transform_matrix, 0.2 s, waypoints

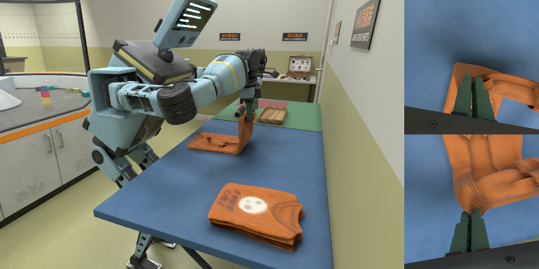R 542 -89 166, 10 16 -98, -8 98 15, 3. L 534 69 167, 11 -17 -98, 9 -98 18, 4. Base. Camera 705 -1007 439, -34 87 -35, 93 36 0
right matrix: -0.991 -0.079 0.104 0.542 -0.061 0.985 0.162 -0.089 -0.115 0.155 -0.981 0.166; gripper: 0.003
left matrix: 0.990 0.089 0.107 0.534 0.106 -0.980 -0.165 0.069 0.090 0.175 -0.980 0.167; gripper: 0.004
base: 0.000 0.000 0.000

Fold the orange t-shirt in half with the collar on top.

right matrix: -0.993 -0.080 0.086 0.521 -0.065 0.985 0.161 -0.091 -0.098 0.154 -0.983 0.178; gripper: 0.000
left matrix: 0.991 0.091 0.095 0.513 0.106 -0.981 -0.163 0.067 0.078 0.172 -0.982 0.178; gripper: 0.005
